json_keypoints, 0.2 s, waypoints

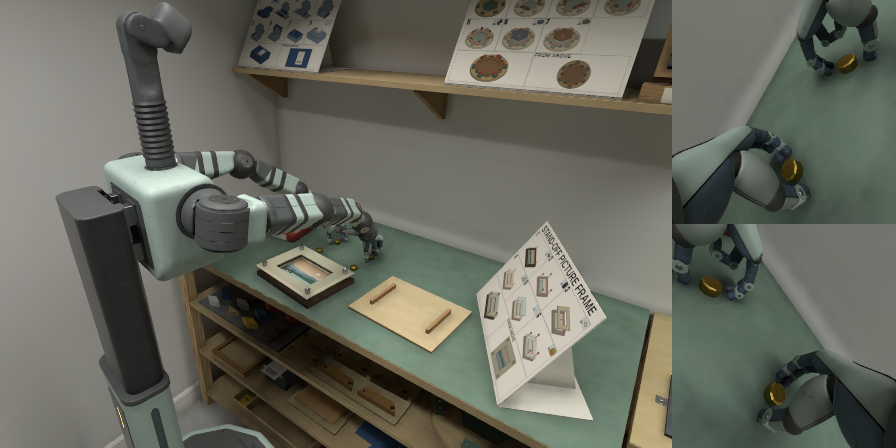R 695 -60 872, 0 1 -100, 97 24 1, 41, tips 13 12 105, 20 65 105, 5 66 105, -8 34 55. L 689 105 872, 0 1 -100, -97 25 0, 40, tips 12 -13 104, 20 -65 105, 5 -66 105, -9 -34 56. Base. Camera -276 -909 1617, 62 65 -43, 72 -69 -1
{"right": {"points": [694.9, -60.3, 992.3, 666.0, -67.0, 872.1, 724.8, -52.2, 872.4], "thumb": [12.7, 12.4, 104.8], "index": [19.7, 65.4, 105.2], "middle": [5.1, 65.7, 105.4], "ring": [-8.2, 33.9, 55.4]}, "left": {"points": [688.5, 104.1, 992.1, 659.4, 112.4, 872.1, 718.0, 97.4, 872.1], "thumb": [12.5, -12.6, 104.4], "index": [19.7, -65.5, 104.9], "middle": [5.2, -65.8, 105.0], "ring": [-8.6, -33.7, 55.7]}, "base": [0.0, 0.0, 0.000]}

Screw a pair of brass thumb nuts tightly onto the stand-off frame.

{"right": {"points": [694.2, -60.4, 990.7, 671.8, -65.5, 870.5, 717.6, -54.0, 870.8], "thumb": [12.7, 21.4, 104.8], "index": [19.7, 58.4, 105.2], "middle": [5.1, 58.7, 105.4], "ring": [-8.2, 34.0, 54.7]}, "left": {"points": [688.8, 103.9, 992.2, 665.6, 110.6, 872.2, 712.3, 98.6, 872.2], "thumb": [12.5, -20.6, 104.4], "index": [19.7, -58.5, 104.9], "middle": [5.2, -58.8, 105.0], "ring": [-8.6, -33.6, 54.9]}}
